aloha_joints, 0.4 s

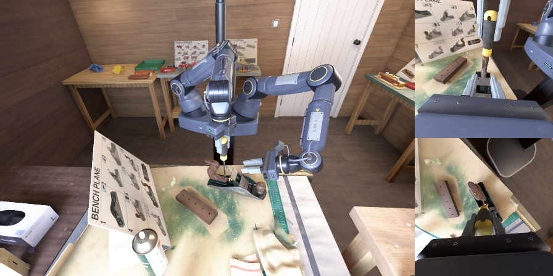R joints -70 75 -75 70 54 83 127, 484 106 207, 1 5 -100, -86 51 2, 32. L joints 41 55 29 79 -161 -75 -123, 499 197 136, -10 -92 -37, -99 10 0, 30. Torso joints 590. Base. Camera 1038 204 670, -77 -22 -59, -24 97 -5
[0.723, 0.952, 0.503, 1.375, -2.801, -1.310, -2.140, 0.27, -1.222, 1.315, -1.314, 1.215, 0.940, 1.444, 2.210, 0.29, 0.590, 0.000, 0.000, 0.000]

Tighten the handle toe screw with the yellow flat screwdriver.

[0.724, 0.950, 0.503, 1.377, -2.801, -1.310, -2.140, 0.27, -1.208, 1.261, -1.228, 1.211, 0.850, 1.404, 1.653, 0.00, 0.589, 0.000, 0.000, 0.000]
